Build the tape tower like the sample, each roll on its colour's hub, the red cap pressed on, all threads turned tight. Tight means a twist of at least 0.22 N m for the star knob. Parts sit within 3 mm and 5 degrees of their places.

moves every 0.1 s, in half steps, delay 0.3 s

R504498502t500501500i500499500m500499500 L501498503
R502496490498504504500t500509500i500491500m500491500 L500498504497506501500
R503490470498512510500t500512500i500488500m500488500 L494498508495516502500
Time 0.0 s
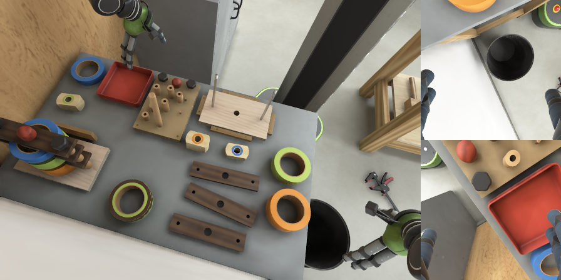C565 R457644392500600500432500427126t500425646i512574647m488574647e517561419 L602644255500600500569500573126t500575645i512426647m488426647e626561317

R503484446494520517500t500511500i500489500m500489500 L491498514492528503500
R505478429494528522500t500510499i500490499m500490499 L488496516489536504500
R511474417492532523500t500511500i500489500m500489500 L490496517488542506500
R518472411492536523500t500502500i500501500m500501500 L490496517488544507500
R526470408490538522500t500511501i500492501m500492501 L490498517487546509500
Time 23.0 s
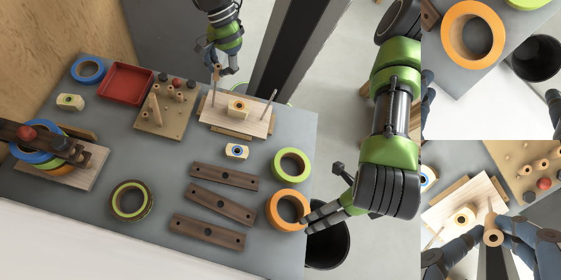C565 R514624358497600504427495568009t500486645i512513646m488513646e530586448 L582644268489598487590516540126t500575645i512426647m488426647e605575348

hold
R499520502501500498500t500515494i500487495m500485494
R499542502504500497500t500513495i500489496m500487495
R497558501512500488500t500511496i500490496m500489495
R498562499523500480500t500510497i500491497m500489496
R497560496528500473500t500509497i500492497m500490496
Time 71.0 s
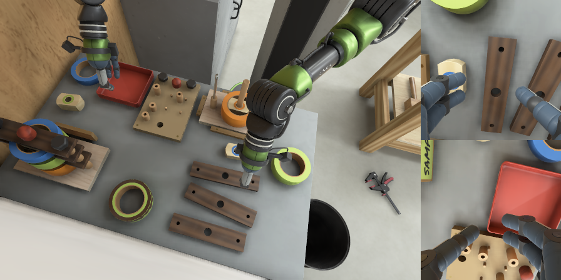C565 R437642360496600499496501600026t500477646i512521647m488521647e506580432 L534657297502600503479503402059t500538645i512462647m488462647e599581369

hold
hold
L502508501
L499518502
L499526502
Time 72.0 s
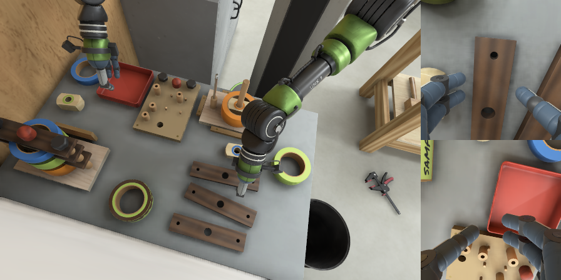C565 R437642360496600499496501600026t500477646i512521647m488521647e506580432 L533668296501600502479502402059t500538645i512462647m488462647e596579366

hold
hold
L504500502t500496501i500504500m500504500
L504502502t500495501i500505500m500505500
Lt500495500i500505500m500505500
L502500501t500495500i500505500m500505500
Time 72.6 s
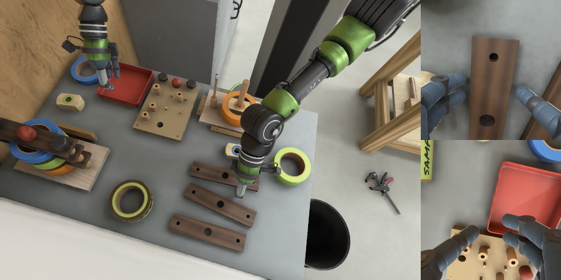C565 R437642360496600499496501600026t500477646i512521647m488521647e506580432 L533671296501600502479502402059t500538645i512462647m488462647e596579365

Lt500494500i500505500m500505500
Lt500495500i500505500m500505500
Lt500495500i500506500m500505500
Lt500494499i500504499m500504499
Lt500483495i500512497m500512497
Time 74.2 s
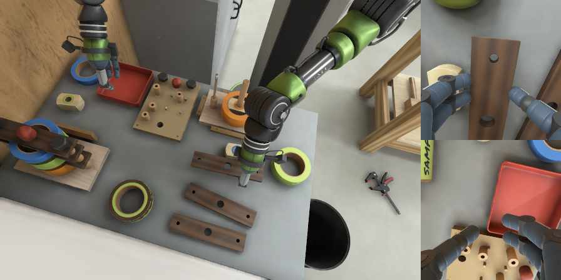C565 R437642360496600499496501600026t500477646i512521647m488521647e506580432 L535658304501600501478501402041t500529645i512470647m488470646e604583374

L522402603
L520402602501504498500
L520406598501504498500
L518412593
L516426578502502501500
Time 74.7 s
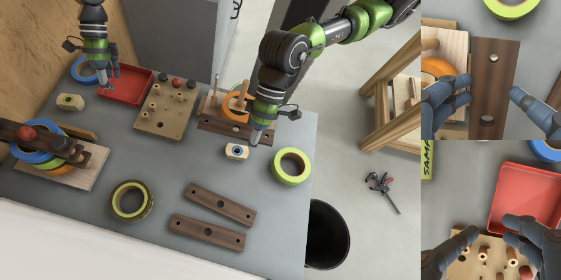C565 R437642360496600499496501600026t500477646i512521647m488521647e506580432 L539637325500600501476501403041t500529645i512470647m488470646e617586386

L512440563502502501500
L508462539
L504480520
hold
L503498504
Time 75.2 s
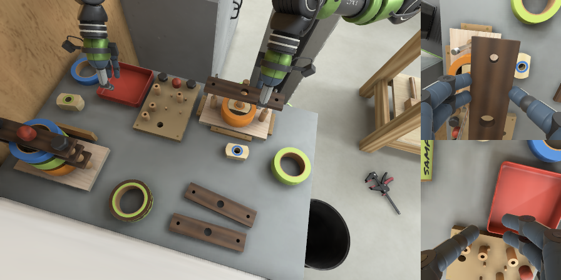C565 R437642360496600499496501600026t500477646i512521647m488521647e506580432 L542623340500600501474502403041t500529645i512470647m488470646e624586390

hold
hold
L507500514
L509500528502500501500
L513502542
L514504546503500504500
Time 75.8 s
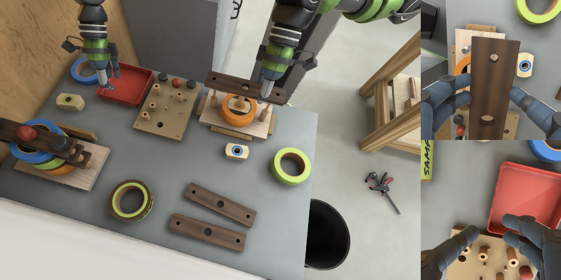C565 R437642360496600499496501600026t500477646i512521647m488521647e506580432 L542622341501600502474502404041t500529645i512470647m488470646e624586390

L513510542
L510514531
L506512516
hold
L503502504
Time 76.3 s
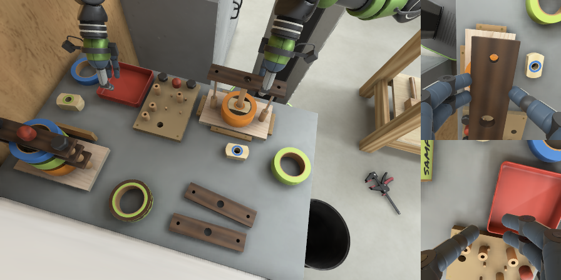C565 R437642360496600499496501600026t500477646i512521647m488521647e506580432 L544623349499600503474503404041t500529645i512470647m488470646e629585391

hold
hold
hold
L502500501
L503504499
L503508499
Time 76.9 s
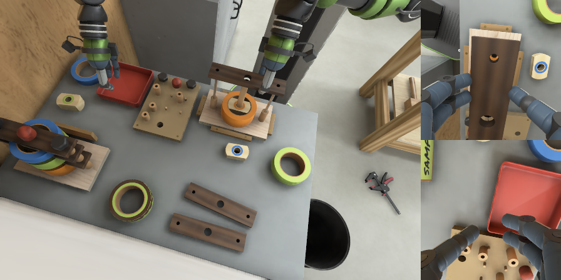C565 R437642360496600499496501600026t500477646i512521647m488521647e506580432 L544625351499600503474503404041t500529645i512470647m488470646e630585392

L502512501
L502512501
L502512501
L502510501
L502510501
L502510501
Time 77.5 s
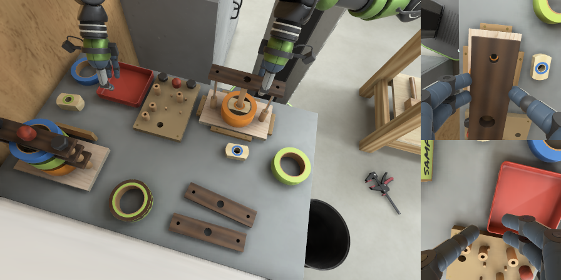C565 R437642360496600499496501600026t500477646i512521647m488521647e506580432 L544627351499600503474503404041t500529645i512470647m488470646e631585392

L502512501
L504512502
L504512502
L504508502
L502504501
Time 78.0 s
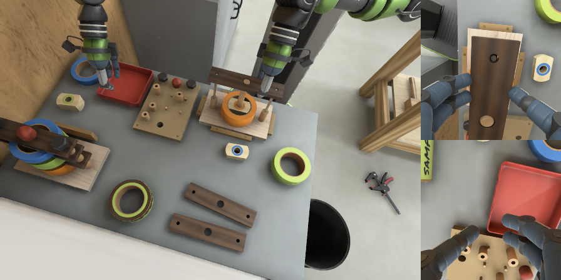C565 R437642360496600499496501600026t500477646i512521647m488521647e506580432 L544629350499600503474503404041t500529645i512470647m488470646e631585392

hold
hold
hold
L502522501
L502546501
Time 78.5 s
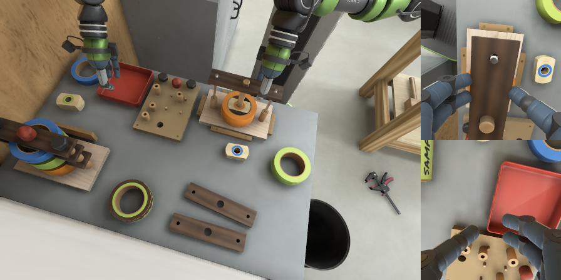C565 R437642360496600499496501600026t500477646i512521647m488521647e506580432 L544631351499600503474503404041t500529645i512470647m488470646e631585392

L504570502
L504580502
L504582502
L501576503
L501562503
L502544501
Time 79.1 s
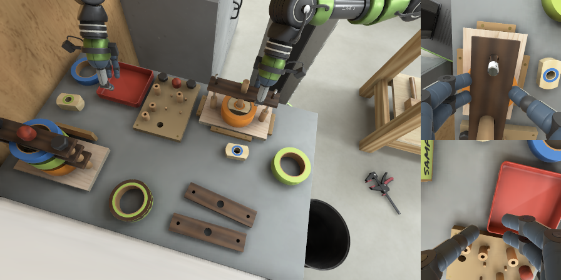C565 R437642360496600499496501600026t500477646i512521647m488521647e506580432 L544642350500600504474503404041t500529645i512470647m488470646e632585392

L502530501
L502518501
L502510501
hold
Lt500474491i500524492
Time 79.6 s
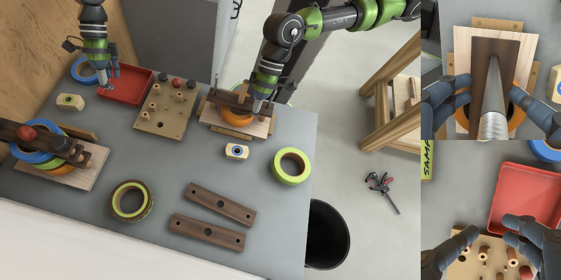C565 R437642360496600499496501600026t500477646i512521647m488521647e506580432 L544654351500600504474503404041t500529645i512470647m488470646e631585392

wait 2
Lt500486496i500512497m500512497
L502496501t500499500i500500501m500500501
Lt500501500i500498500m500498500
Lt500502500i500497500m500497500
Lt500503500i500497500m500497500
Lt500506500i500495500m500495500
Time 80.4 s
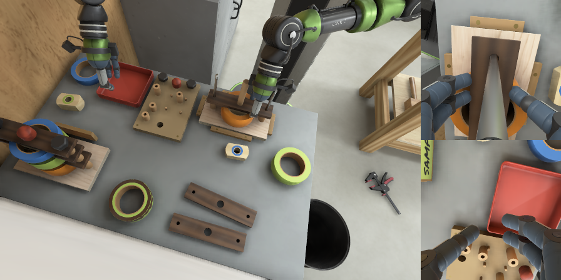C565 R437642360496600499496501600026t500477646i512521647m488521647e506580432 L544654351499600503474503404044t500530645i512469647m488469647e631585392

Lm500496500
hold
Li500499500
R488494501t500492500i500508500m500508500 L502482501
R465486499500502500500t500485500i500515500m500515500 L502454501
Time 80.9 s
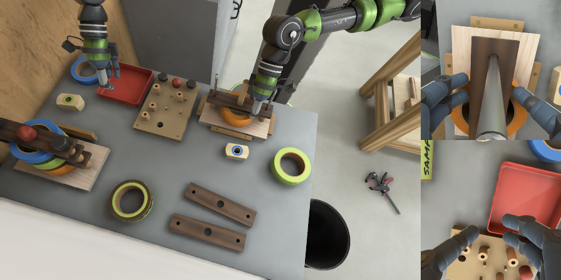C565 R437642360496600499496501600026t500477646i512521647m488521647e506580432 L544654351499600504474503404055t500536645i512464647m488464647e631585392

R433476497501506498500 L502418501
R408466494502510496500 L502390501
R392462493504512497500 L506374501
R384458494504514497500 L517368501500498500500
R386458493504514497500 L546384497499494502500
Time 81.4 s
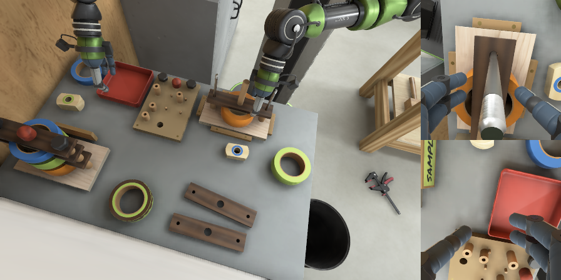C565 R428639360497600500499500600054t500464646i512535647m488535647e499577428 L544643350499600503474503404056t500537645i512464647m488463647e632585392

R394460494502512496500 L584412491498488504500
R411464496501508498500 L617442487496482505500
R428470497500506500500 L636460484495476506500
R453476497502504501500 L641468483492472507500
R474486499 L643472483491470509500
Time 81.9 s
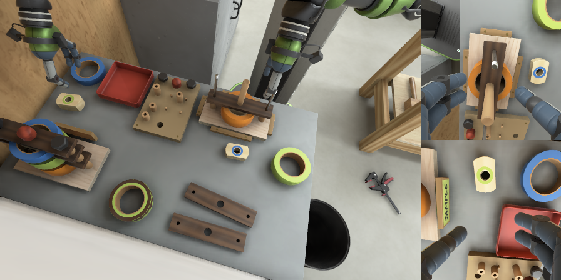C565 R406632358500600502507498600056t500463646i512536647m488536647e479563420 L552622349497600503478502403056t500537645i512464647m488463647e640584396

L638474483491472509500
L631476485492474507500
L617478487493478506500
L598482489494482504500
L579486493494488504500
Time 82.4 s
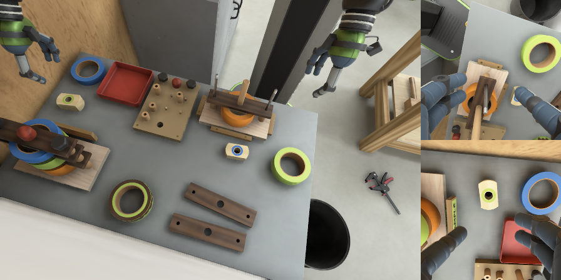C565 R398629358500600503509497600056t500463646i512536647m488536647e472556417 L581616345491600497497496400056t500537645i512464647m488463647e658575415

L561490493495492502500
L542492495
hold
hold
hold
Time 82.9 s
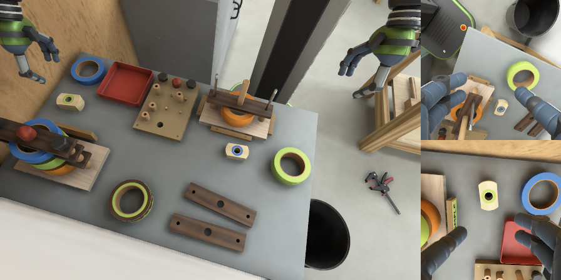C565 R398629358500600503509497600056t500463646i512536647m488536647e472556417 L598613343488599492508493401056t500537645i512464647m488463647e655567435

hold
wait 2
R504504502e500508500 L504508502e499510497
R504518502e500520500 L502522501e499522497
R504536502e500536500 L502540501e499540497
R502552501e498546499 L502554501e499550497
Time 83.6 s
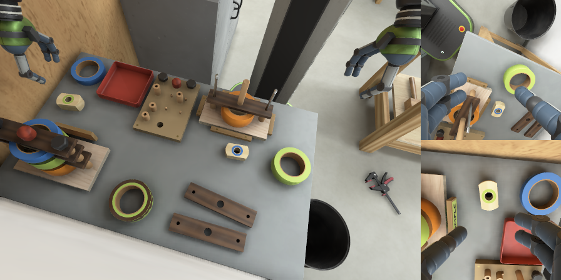C565 R398629358500600503509497600056t500463646i512536647m488536647e472556417 L600612343489599491508492401056t500537645i512464647m488463647e655567436

R502564501e496550498 L502564501e498556499
R502564501e496552498 L502564501e498556499
R502558501e498552499 L502558501e498556499
R502554501e498552499 L504556502e498556499
R502550501e500554500 L504554502e499556497
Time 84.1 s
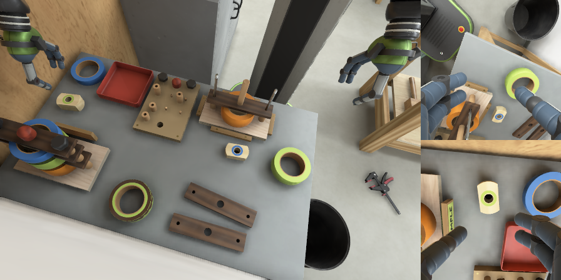C565 R398639358500600503509497600056t500463646i512536647m488536647e472565417 L600622343489599491508492401056t500537645i512464647m488463647e655576436

R502550501e500554500 L504554502e499558497
R502554501e500556500 L502556501e499558497
R502556501e500556500 L502556501e499558497
R502550501e502558501 L502550501e497560496
R502534501e504554502 L502536501e497554496
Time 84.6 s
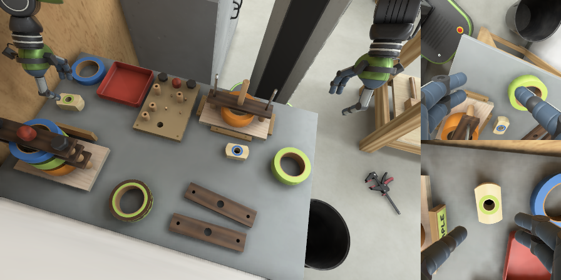C565 R398651358500600503509497600056t500463646i512536647m488536647e472577417 L600634343489599491508492401056t500537645i512464647m488463647e655588436

hold
hold
hold
hold
hold
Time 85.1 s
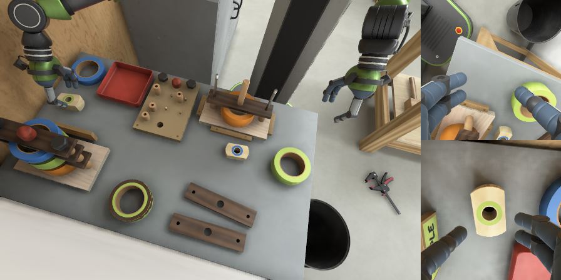C565 R398659358500600503509497600056t500463646i512536647m488536647e473586418 L600642343489599491508492401056t500537645i512464647m488463647e655597436

hold
R503510499
R504520500498502499500
R504530500
R504532502
R502532501
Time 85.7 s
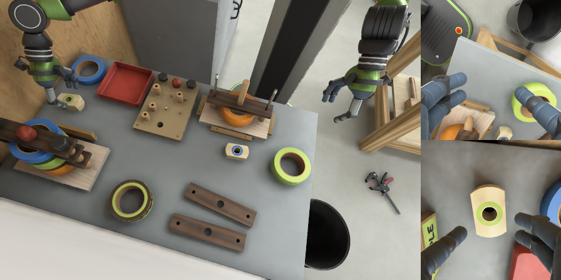C565 R398660358500600502509497600056t500463646i512536647m488536647e472586417 L600642343489599491508492401056t500537645i512464647m488463647e655597436

R502526501
R502516501499500502500
hold
hold
hold
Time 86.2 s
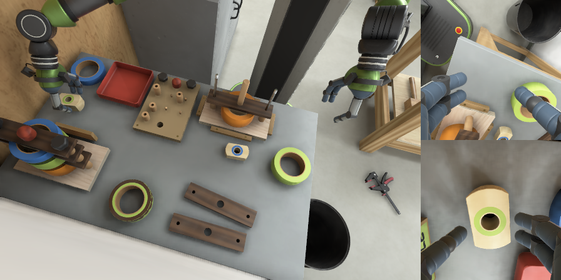C565 R398667358501600502510498599056t500463646i512536647m488536647e470583416 L600642343489599491508492401056t500537645i512464647m488463647e655597436

R502500501t500504500i500496500m500496500
Rt500505500i500495500m500495500
R502500501t500505500i500495500m500495500
Rt500505500i500495500m500495500
Rt500505500i500495500m500494500
Rt500505500i500495500
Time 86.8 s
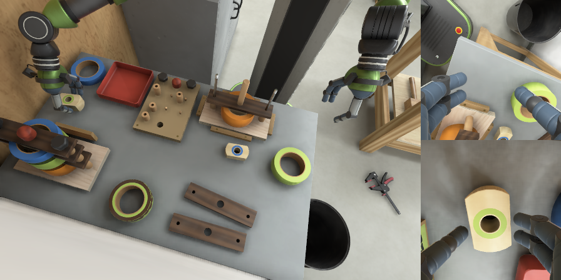C565 R398667358500600502510498599050t500466646i512533647m488533647e470583416 L600642343489599491508492401056t500537645i512464647m488463647e655597436

Rt500505500i500495500m500494500
Rt500504499i500497499m500497499
Rt500512496i500491497m500491497
Rt500520493i500485496m500485495
Rt500522492i500483495m500482495
R502496501
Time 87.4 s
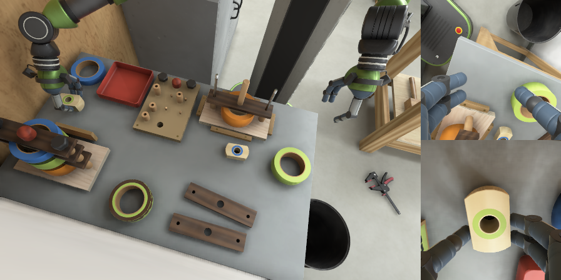C565 R398667358500600502510498599040t500471646i512528647m488528647e470583416 L600642343489599491508492401056t500537645i512464647m488463647e655597436

R504484502i500483495
R506466501500498500500m500482495
R522442500500486500500
R540424499500470500500
R563422499500446500500
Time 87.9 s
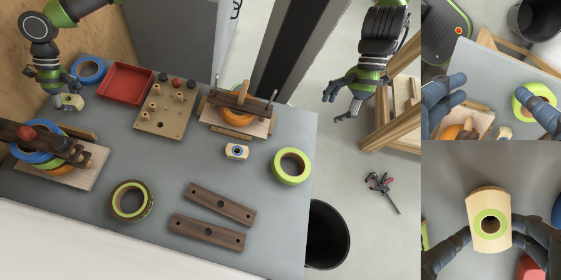C565 R398666358500600502510498600038t500473645i512528646m488528646e471585417 L600642343489599491508492401056t500537645i512464647m488463647e655597436

R580428498500428500500
R588442497500416500500
R590454496500410500500
R585464498499408502500
R583468497497408505500
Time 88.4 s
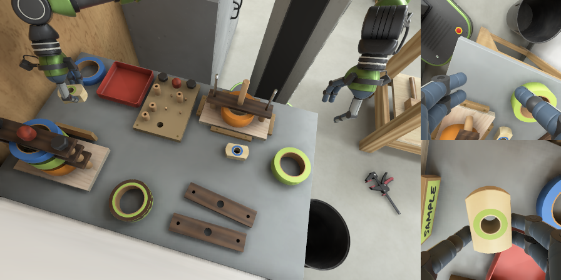C565 R410651357499600501473498596038t500473645i512528646m488528646e479593420 L600642343489599491508492401056t500537645i512464647m488463647e655597436

R578472499494412513500
R575474500488416521500
R571478500483420532500
R565480502479424541500
R561482502476428546500
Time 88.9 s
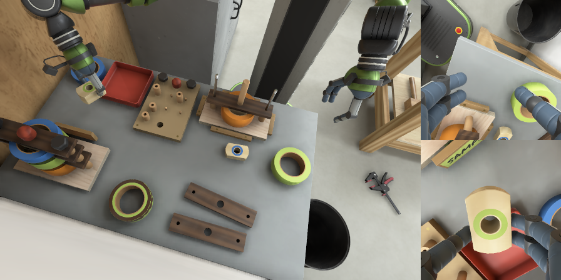C565 R426645357492600496421496561038t500473645i512528646m488528646e487598420 L600642343489599491508492401056t500537645i512464647m488463647e655597436

R558482503476432551500 L502500501
R558482503479432554500
R558484503484434557500
R558482503490434559500
R559482501494434559500
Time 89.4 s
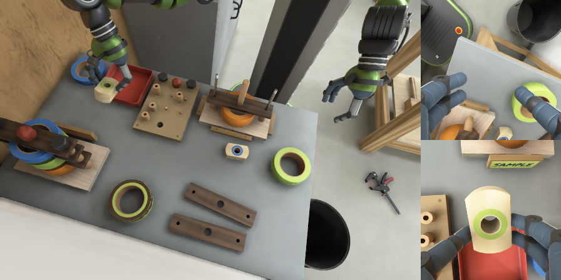C565 R438641356468590470406472517038t500473645i512528646m488528646e504609429 L600642343489599491508492401056t500537645i512464647m488463647e655597436

R559482501500432560500
R559482501508432559500
R559480501514434560500
R562480500519434558500
R562480500525434554500
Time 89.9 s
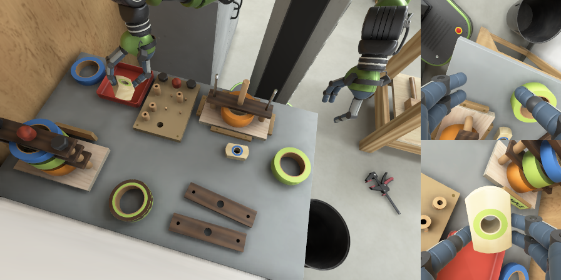C565 R450637356453571447428435476038t500473645i512528646m488528646e520614440 L600642343489599491508492401056t500537645i512464647m488463647e655597435

R562480500532434550500
R560478500537434548500
R558478499540434546500
R558478499541434544500
R558478499542434542500
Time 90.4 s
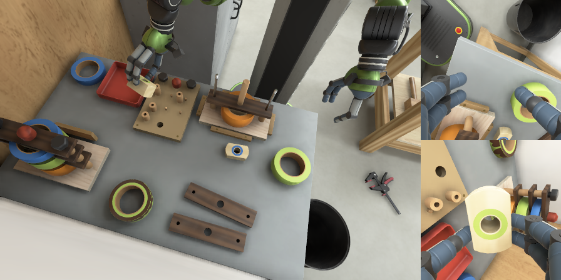C565 R462633356455564437477424439038t500473645i512528646m488528646e528616447 L600642343489599491508492401056t500537645i512464647m488463647e655597435

R558476499544432538500
R558476499546432535500
R556476498547430531500
R555478495546430528500
R555478495548428525500
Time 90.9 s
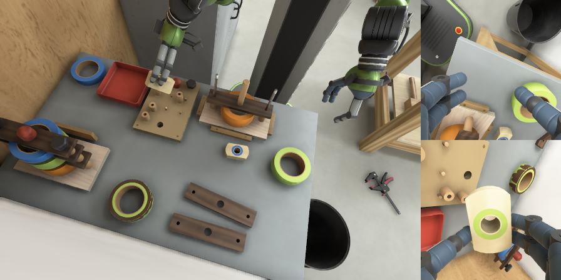C565 R475628355466572439533448421038t500473645i512528646m488528646e529616447 L600642343489599491508492401056t500537645i512464647m488463647e655597435

R555478497547428522500
R555478497549426519500
R555478497548426516500
R555478497548424511500
R555478495547424509500
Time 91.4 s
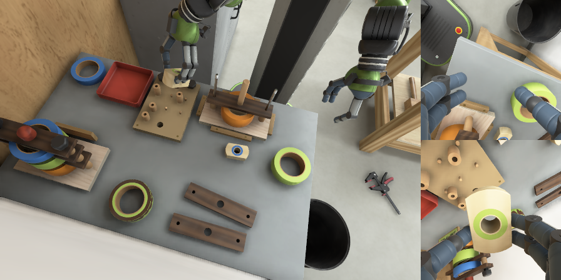C565 R486624354480586452577483438038t500473645i512528646m488528646e529615443 L600642343489599491508492401056t500537645i512464647m488463647e655597435

R557478496543422507500
R557478496541420506500
R561478498539418503500
R562476496535416501500
R566474496531416499500
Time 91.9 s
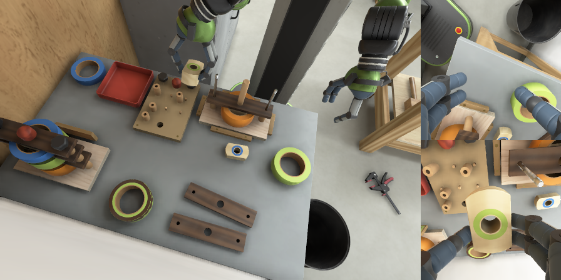C565 R498620354494597476599503487038t500473645i512528646m488528646e529614436 L600642343489599491508492401056t500537645i512464647m488463647e655597435

R568474497527414499500
R572472497520414500500
R572474498513416500500
R553482501507440499500
R528490502503466499500
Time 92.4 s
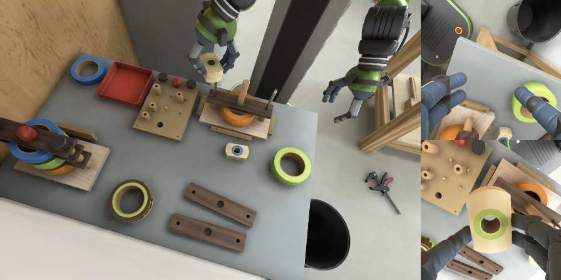C565 R512615353501600497588500547038t500473645i512528646m488528646e530613430 L600642343489599491508492401056t500537645i512464647m488463647e655597435

R510496502
hold
hold
hold
Rt500519494i500482495
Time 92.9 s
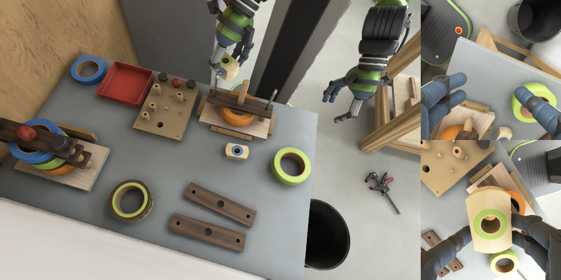C565 R519613353501600501573498569038t500473645i512528646m488528646e531613430 L600642343489599491508492401056t500537645i512464647m488463647e655597435

hold
R498500504
hold
hold
R499498502
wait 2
R530490501502472501500
R560484500502444501500
R587488499502424501500
